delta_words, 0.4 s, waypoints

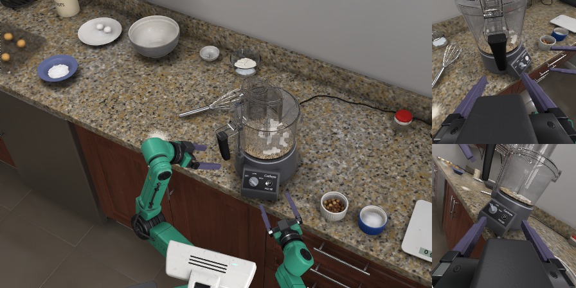R 128 1510 1063, -24 8 97, 91 -33 25, 80. L -77 1412 1178, 68 62 40, 50 0 -86, 80. Camera 1611, -3 75 66, 100 4 0

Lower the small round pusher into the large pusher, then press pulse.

done
